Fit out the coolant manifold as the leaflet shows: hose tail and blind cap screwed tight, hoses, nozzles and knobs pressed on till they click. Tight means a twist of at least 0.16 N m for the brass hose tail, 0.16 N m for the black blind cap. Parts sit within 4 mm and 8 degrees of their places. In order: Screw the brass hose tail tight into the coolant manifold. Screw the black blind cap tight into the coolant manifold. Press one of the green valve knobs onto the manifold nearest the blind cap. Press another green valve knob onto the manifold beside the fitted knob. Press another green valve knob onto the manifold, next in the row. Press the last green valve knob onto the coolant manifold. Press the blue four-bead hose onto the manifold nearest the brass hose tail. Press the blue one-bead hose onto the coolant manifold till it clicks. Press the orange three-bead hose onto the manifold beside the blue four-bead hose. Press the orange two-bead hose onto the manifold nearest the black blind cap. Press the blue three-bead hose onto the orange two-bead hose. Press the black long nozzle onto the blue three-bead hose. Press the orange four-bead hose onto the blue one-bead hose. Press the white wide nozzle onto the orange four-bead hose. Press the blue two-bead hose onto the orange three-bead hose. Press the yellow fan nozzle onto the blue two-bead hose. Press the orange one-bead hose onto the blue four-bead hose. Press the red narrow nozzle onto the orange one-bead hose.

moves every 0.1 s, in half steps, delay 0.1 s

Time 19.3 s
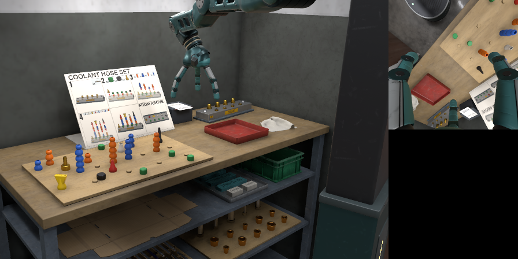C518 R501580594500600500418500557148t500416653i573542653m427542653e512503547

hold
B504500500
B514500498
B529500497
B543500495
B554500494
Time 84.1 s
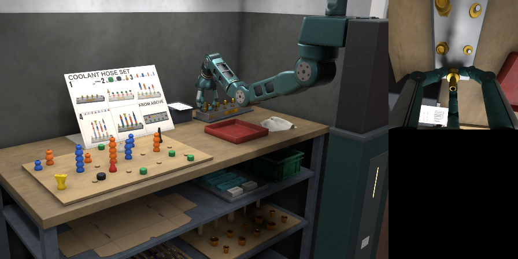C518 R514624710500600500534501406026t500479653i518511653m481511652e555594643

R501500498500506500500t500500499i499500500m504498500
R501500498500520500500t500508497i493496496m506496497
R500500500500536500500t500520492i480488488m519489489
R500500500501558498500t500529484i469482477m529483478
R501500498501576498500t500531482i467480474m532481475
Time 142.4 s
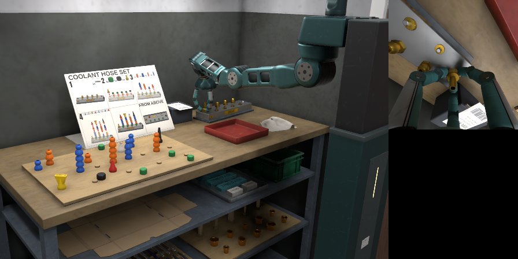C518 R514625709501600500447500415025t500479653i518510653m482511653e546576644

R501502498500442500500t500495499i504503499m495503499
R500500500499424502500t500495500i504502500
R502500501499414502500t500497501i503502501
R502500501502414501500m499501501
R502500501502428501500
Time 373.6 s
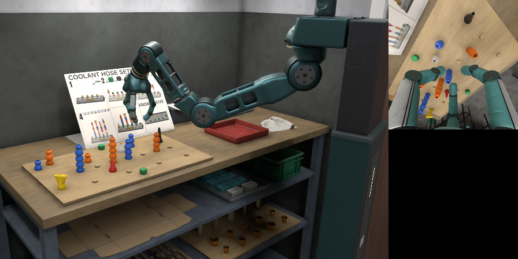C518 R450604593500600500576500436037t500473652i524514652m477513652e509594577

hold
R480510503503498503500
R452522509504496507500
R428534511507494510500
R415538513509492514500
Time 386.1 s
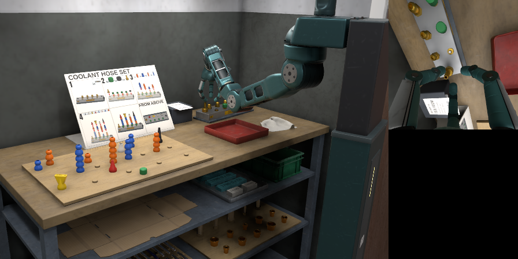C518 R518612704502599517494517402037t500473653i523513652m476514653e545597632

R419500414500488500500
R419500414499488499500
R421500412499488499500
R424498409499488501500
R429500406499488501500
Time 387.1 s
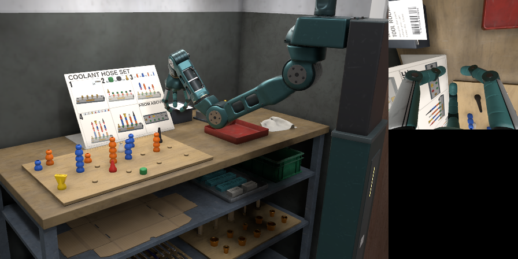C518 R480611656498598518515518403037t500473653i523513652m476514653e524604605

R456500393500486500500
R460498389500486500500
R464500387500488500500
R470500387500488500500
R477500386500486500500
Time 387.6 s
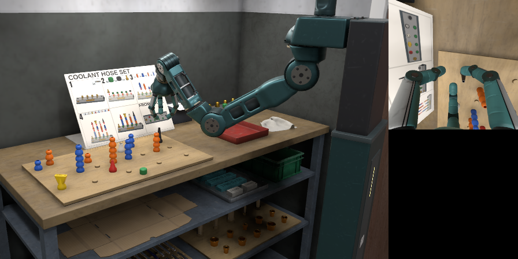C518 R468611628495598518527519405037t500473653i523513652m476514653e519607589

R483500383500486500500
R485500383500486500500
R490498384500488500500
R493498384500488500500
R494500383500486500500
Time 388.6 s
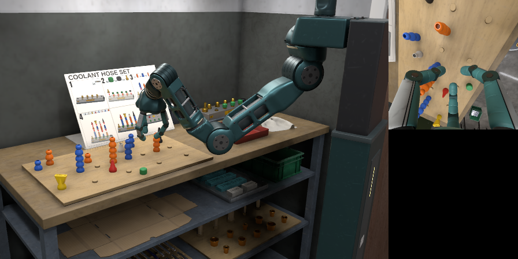C518 R462612567489598518548521415037t500473653i523513652m476514653e519609553

R493558410500496500500
R496558432
R499548455
R498528479
R500510494
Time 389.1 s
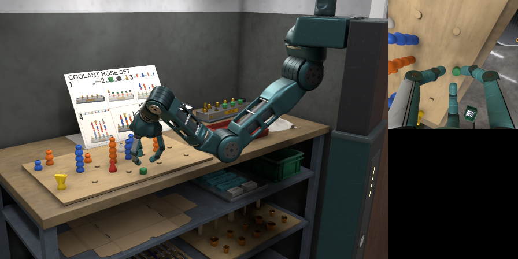C518 R460624547489598518551521417037t500473653i523513652m476514653e525611542

hold
hold
hold
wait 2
R499498501
hold
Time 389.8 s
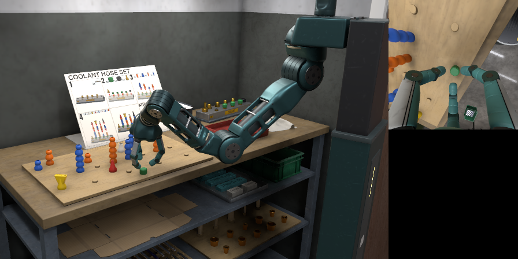C518 R460626546489598517552521417037t500473653i523513652m476514653e525611542

hold
hold
R500516500
R497534500
R499538501
R500528500
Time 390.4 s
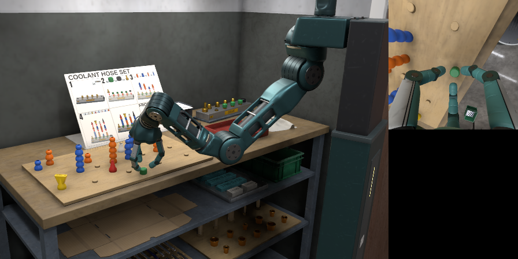C518 R460629546489598517552521417037t500473653i523513652m476514653e526613543

R500516500
hold
hold
Rt500503500i498499500m503499500
Rt500505500i496498500m504497500
Rt500505500
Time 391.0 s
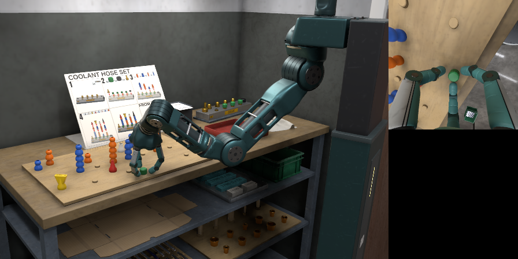C518 R460632546489598517552521417036t500474652i522513652m477513653e527614543

Rt500505500i496498500m504497500
Rt500505500i496498500m504498500
Rt500505500i496498500m504498500
Rt500505500i496498500m504498500
Rt500501499i499499499m501499499
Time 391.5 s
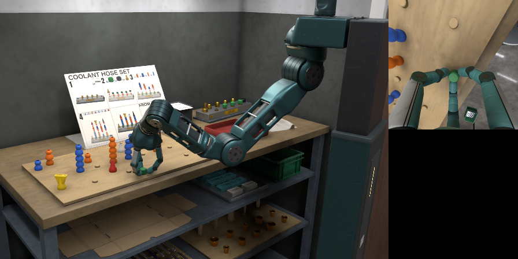C518 R460633546489598517552521417022t500481653i517510653m483510653e527614543

Rt500511494i486492492m514492492
Rt500521488i474485482m526485482
Rt500527483i467481474m533481474
hold
Rt500524485m532482476
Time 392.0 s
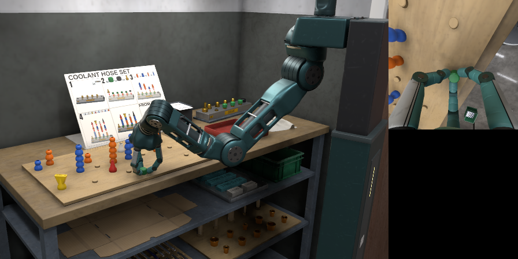C518 R460633546489598517552521417017t500485651i516509652m485509651e527614543

Ri467481474
hold
R501494501m531483476
R503470506497502511500
R503444514496504521500
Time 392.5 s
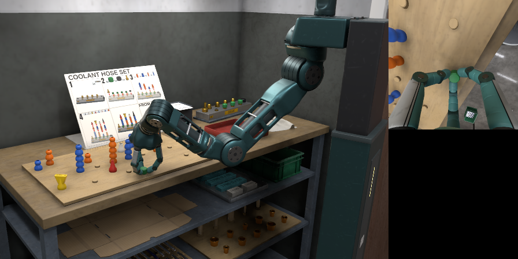C518 R460632546488598517551521417017t500485651i516509651m485508651e527614543

R503428537496516521500
R504426562497530517500
R503432586496534516500
R504444599497532514500t500523486i466481474m532483476
R505462607499528507500i466481474m532483476
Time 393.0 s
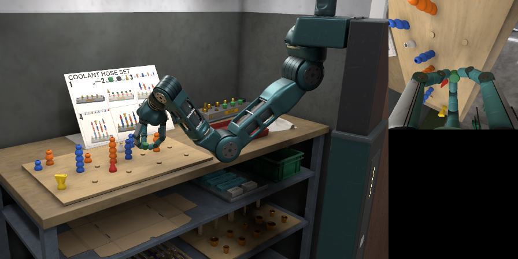C518 R460614560475595518530525408017t500485651i516509651m485508651e524612547

R506478612501524501500i466481474m532483476
R503492615501520493500i466481474m532483476
R502498616501518487500i466481474m532484476
R502500619501518484500i466481474m532484476
R503500617500516486500i466481474m532484476
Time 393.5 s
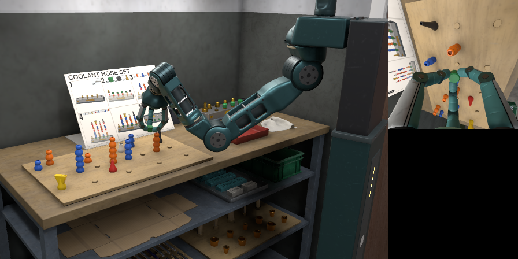C518 R462610590482596522512525404017t500485651i516509652m485508651e518609562

R506498617498516487500i466481474m532484476
R510498616497516486500i466481474m532484476
R516500616497516486500t500523487i466481474m532484476
R520500614497516489500i466481474m532484476
R527500613498516493500i466481474m532484476
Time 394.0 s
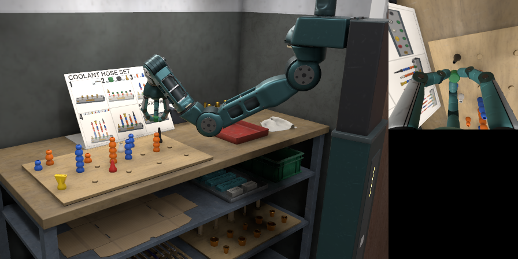C518 R465610620498598521501521402017t500485651i516509652m485508651e514603580

R536500610499516499500i466481473m532484476
R543498608500518500500i466481473m532485476
R547498607501520501500i466481473m533485476
R553500604501524501500i466482473m533485476
R557500602500524500500i466482473m533485476
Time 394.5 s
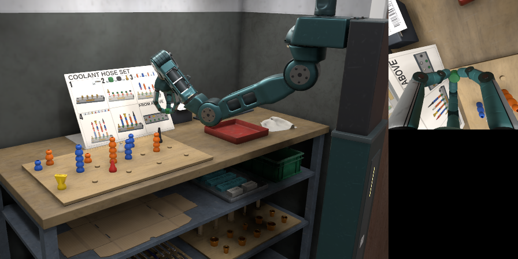C518 R475610649503598520485520403017t500485651i516509651m485508651e517599597

R561500598501524499500i466482473m533485476
R567500595501524499500i466482473m533485476
R569500592501524501500i466482473m533485476
R572498592501524501500i466482473m533485476
R575500589500522500500i466482473m533485476
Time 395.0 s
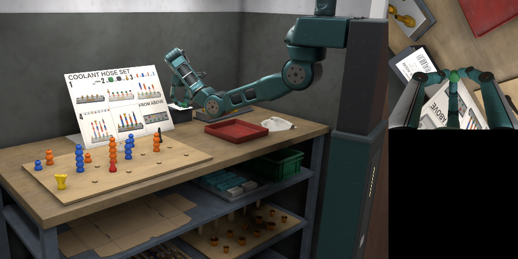C518 R492610674507598519464520409017t500485651i516509651m485508651e524596613

R578500586500522500500i465482473m533485476
R578500586501522499500i465482473m533486476
R578498586501524499500i465482473m533486476
R578498586501524499500t501523487i465482473m533486476
R578500586501522501500t501523487i465482473m533486476
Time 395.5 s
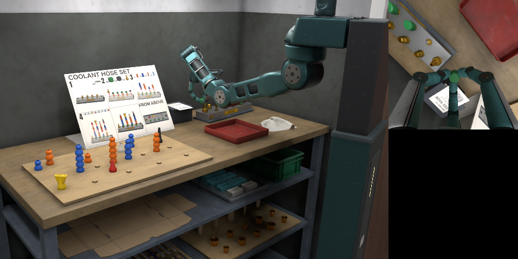C518 R512610696512598517446520418017t500485651i516509651m485508651e533590627

R573504582501522501500t501523487i465482473m533486476
R566508573501522501500t501523487i465482473m533486476
R546522550501514499500t501523487i465482473m533486476
R524536526t501523487i465482473m533486476
R506528508t501523487i465482472m533486476
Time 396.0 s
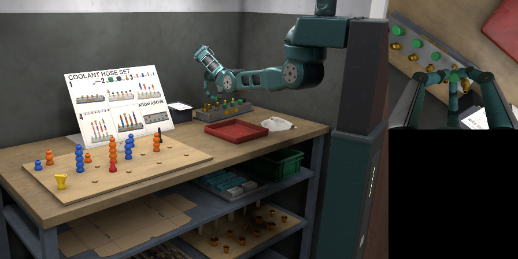C518 R528614714514598514433520428017t500485651i516509651m485508651e541579639

R500512503i465482472m533486476
Ri465482472m533486476
Rt501522487i465482472m533486476
Rt501522487i465482472m533486476
Rt501522487i465482472m533486476
Rt501522487i465482472m533486476
Rt501522487i465482472m533486476
R500502500t501522487i465482472m533486476
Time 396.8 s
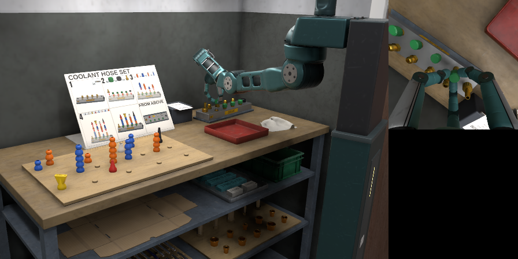C518 R529616715514598515434521428017t500485651i516509651m485508651e542580639

R497516500499494501500t501522487i465482472m533487476
R496530501499490501500t501522487i465482472m533487476
R499532501500492500500t501522487i465482472m533487476
R499526501500496500500t501522487i465482472m533487476
R500522500t501522487i465482472m533487476
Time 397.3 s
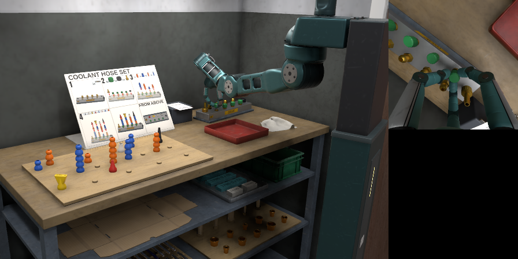C518 R528622715513598515437520425017t500485651i516509651m485508651e543583638

R500520500t501522487i465482472m533487476
R501514499t501522487i464482471m534487476
Rt501522487i465482473m533487476
Rt501522487i466482473m533487476
Rt501522488i466482474m533487477
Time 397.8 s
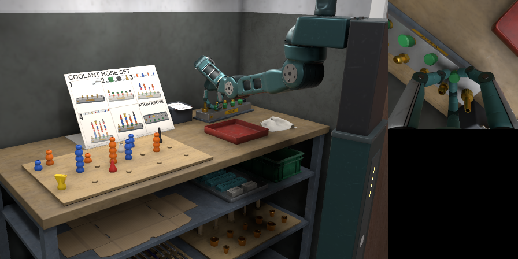C518 R528624715513598516437520425017t500485651i516509651m486508651e543584638

Rt501517491i473486482m526489484
Rt500506497i490495495m510496496
Rt500499500i500500501m500500501
Rt500499500i501500500m499500500
Rt500499500i501501500m499501500
Rt500499499i502501499m499501499
Rt500494500i505503500m496502500
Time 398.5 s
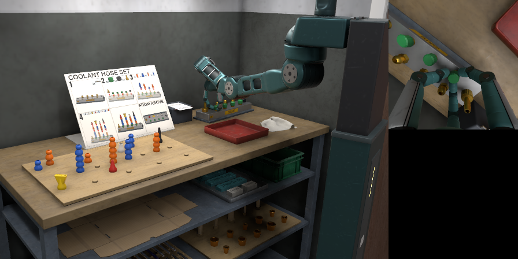C518 R528625715513598515437520425022t500482652i517510652m483510652e543585638

Rt500491500i506503500m494504500
Ri504502501m494504501
Rt500496501m497502501
hold
hold
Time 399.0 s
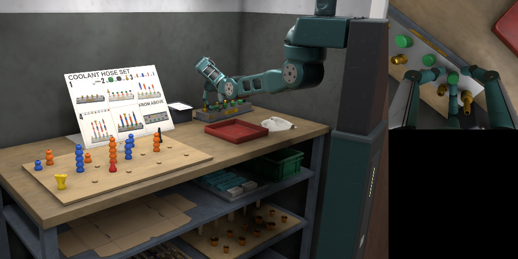C518 R528625715513598515437520425036t500473652i523513652m477513652e543585638

R497472497
R493446493500496500500m499501501
R486436480501482501500
R480448469501468501500
R474454458500462500500
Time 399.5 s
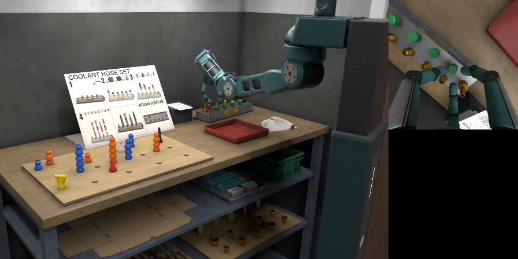C518 R526615712511598517444520420037t500473653i523513652m477514653e543585637

R467454451500462500500m500500499
R457460436499462501500
R448468424499464501500
R442480419500464500500
R442490419501466501500
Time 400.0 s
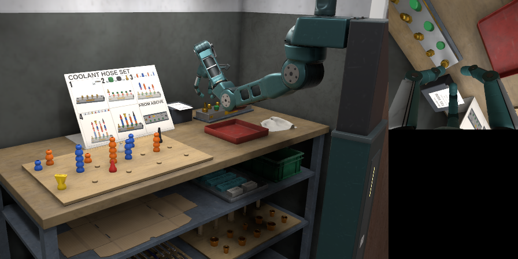C518 R515605697504598520473520406037t500473653i523513652m477513652e539595630

R439498413501468501500
R436500408500472500500
R433502405500472500500
R433502405500472500500
R432500403500472500500
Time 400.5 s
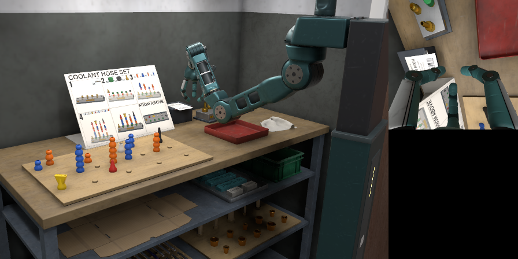C518 R499604674498597522500522402037t500473653i523513652m477514652e532603618

R433500405500472500500
R433500405500472500500
R433500405500472500500
R433500405501472501500
R433500405500472503500
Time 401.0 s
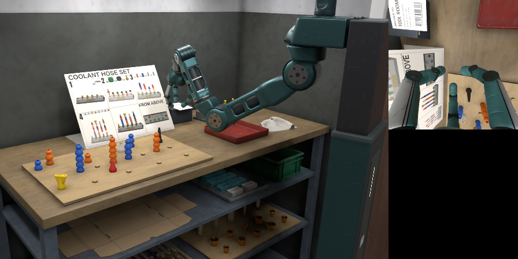C518 R481604649493597522525523406037t500473653i523513652m477514652e524606603

R433500405499472501500
R433500405500472500500
R433500405501472501500
R433500405501472501500
R433500405501472501500
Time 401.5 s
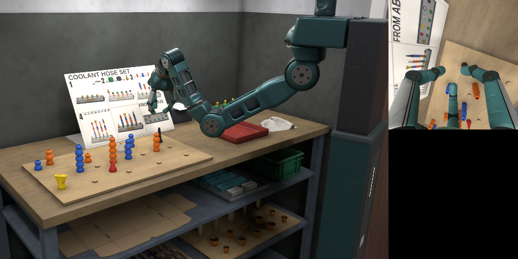C518 R464604624486597521547525415037t500473653i523513652m477514652e518606588

R433500405501472501500
R433500405501472501500
R433500405500472500500
R433500405499472501500
R433500405500472503500
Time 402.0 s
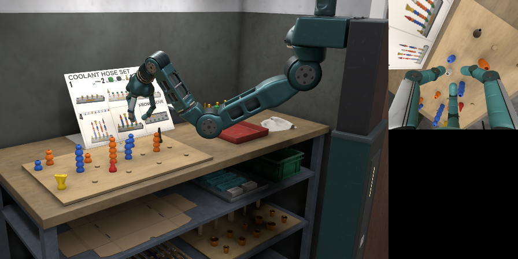C518 R446604599482597518567525430037t500473653i523513652m477514652e513603575

R433500405501472501500
R433500405501472501500
R433498405500472503500
R433500405500472503500
R435500406501472501500
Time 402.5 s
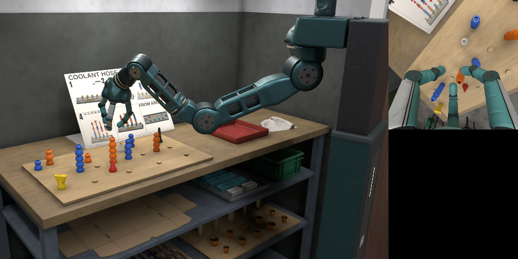C518 R429605574477597513582526449037t500473653i523513652m477514652e509595563

R435500409501472501500
R439500416500472503500
R448502427500474503500
R458512443500482503500
R468518458
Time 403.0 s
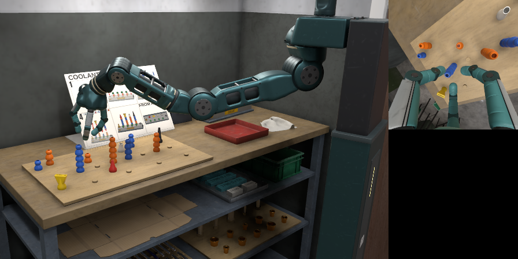C518 R413605552475596509592527470037t500473653i523513652m477514652e505580554

R481514476
R493504493
hold
hold
hold
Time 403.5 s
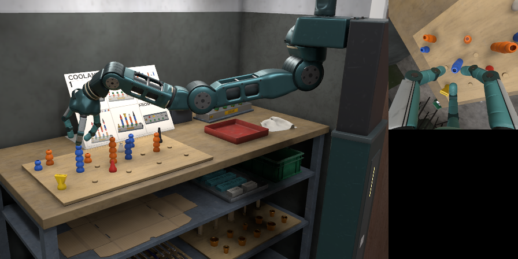C518 R410608547474596509592528472037t500473653i523513652m477514652e504575551

hold
R496518504
R494536509
R494540509
R497530503
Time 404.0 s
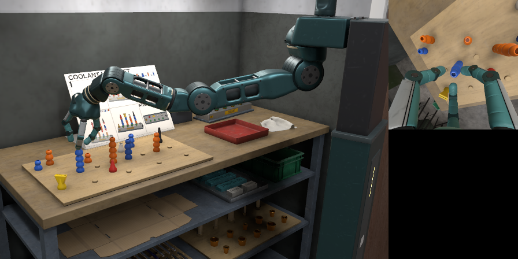C518 R409612549474596508592527471037t500473653i523513652m477514652e504576552

R500516500
hold
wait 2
Rt500503500i498499500m502499500
Rt500505500i496498500m504498500
Rt500505500
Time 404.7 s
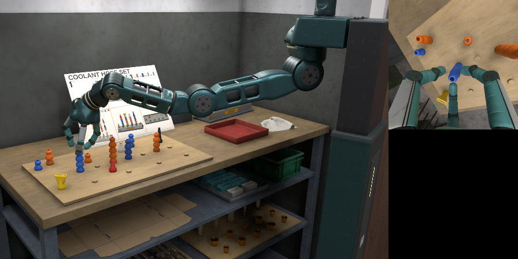C518 R409615549474596508592528471035t500474653i522513652m477513652e504577552

Rt500505500i496498500m504498500
Rt500505500i496498500m504498500
Rt500505500i496498500m504498500
Rt500505500i496498500m504498500
Rt500505500i496498500m504498500
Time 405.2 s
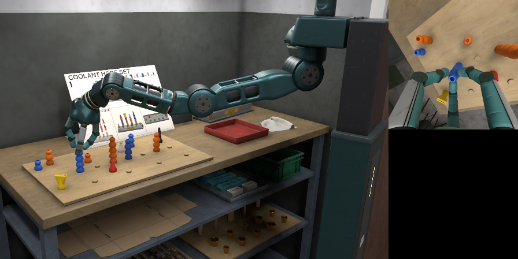C518 R409615549474596508592528471021t500482653i516509652m483510652e504577552

Rt500505500i496498500m504498500
Rt500500499i496498500m499500500
Rt500506496i493496496m507496496
Rt500517490i481489487m521488487
Rt500522489i476486483m526485483
Rt500520490
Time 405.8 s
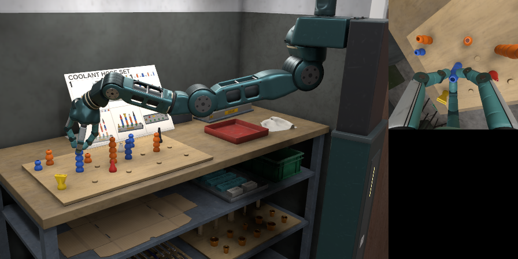C518 R409615549474596508592528471014t500486652i513507652m485509652e504577552

hold
hold
R501470504
R507440513499504501500
R520420534499514501500t500520489i475486482m526485482
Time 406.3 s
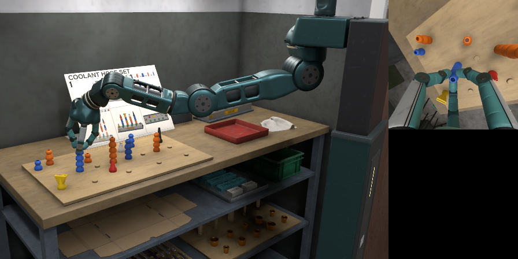C518 R409614549474596508592527472013t500487652i513507652m485509652e504577552

R536420555500526500500t500518490i476487484m525486484
R546426573500530500500t500519489i475486482m526485482
R552438584501528499500t500522487i472484479m529483479
R558458592501526499500t500524485i469483475m532482475
R561472595500526497500t500525484i468482473m533481473
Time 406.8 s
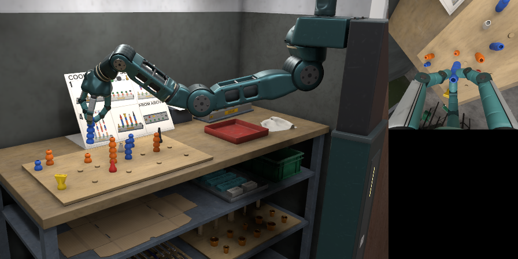C518 R418594563475596513584528454013t500487652i513507652m485509652e504579556

R564488598500522497500i468482473
R564496601501520499500i467482473m534481473
R565502602501518499500
R564502604500518497500
R564502601500518497500
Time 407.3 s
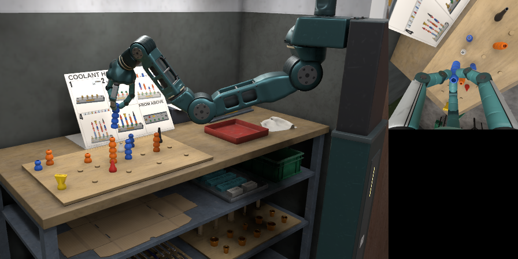C518 R435590588477596517574529439013t500488651i513507652m485509652e506588568

R564502601501518499500t500524485i467483473m534481473
R564502601501518499500i467483473m534481473
R564500601500518497500i467483473m534481473
R564500601499518499500t500519490i472486480m529484480
R562500599500518500500t500516492i475488483m526486483
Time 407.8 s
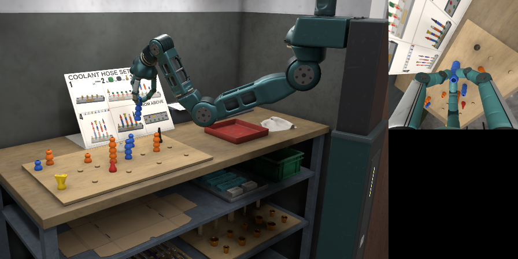C518 R451591615481596520564528428013t500488651i513507652m485509652e510595583

R562502599501518499500i475488483m526486483
R562500599501518499500t500517491i475488483m526486483
R562500599500518500500i475488483m526486483
R562500599500518500500i475488483m526486483
R564500601501518499500i475488483m526486483
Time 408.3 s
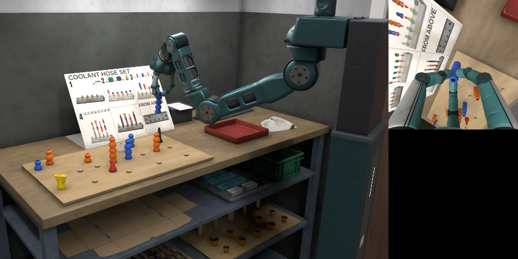C518 R467591641484596523551528419013t500487652i513507652m485509652e516597599

R564498598501518499500i475488483m526486483
R564498598500518500500i475489483m526487483
R562500599500518500500i474489483m526487483
R562500599500518500500i474489483m526487483
R562500599500518500500i474489483m526487483
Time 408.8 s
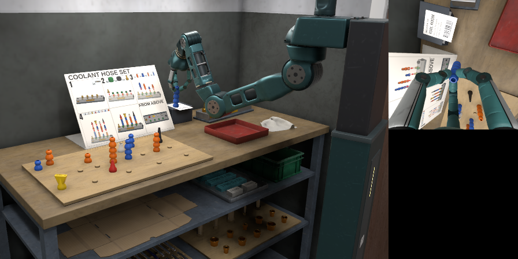C518 R484591666489596525538527412013t500487652i513507652m485509652e525596615

R562500599503516500500i474489483m526487483
R564500598503516500500i474489483m526487483
R564498598501518501500i474489483m526487483
R562498599500518500500t500519489i471487479m529485479
R562500599500518500500t500522487i469486476m532483476
